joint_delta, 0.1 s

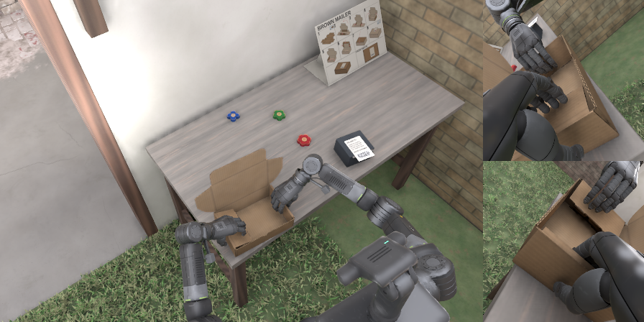R joints 62 22 -43 68 90 -84 -66, 548 -75 810, -1 16 -99, -11 98 16, 2, tips 15 42 122, 20 59 125, 3 58 124, -12 58 121, -27 59 109. L joints 55 33 -30 80 93 -89 -61, 524 158 844, 0 -22 -97, 0 97 -22, 61, tips 15 -10 124, 21 -84 125, 4 -86 126, -13 -85 121, -28 -87 110. Torso joints 216. Base. Camera -31 385 2153, 52 -26 -81, -48 -87 -3

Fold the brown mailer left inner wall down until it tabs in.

R496499497496496502497498t500533480i499474488m501487493r500497499l500500500 L515502473509462491518491t500491500i500504500m500503499r500506500l500506500 B500500500
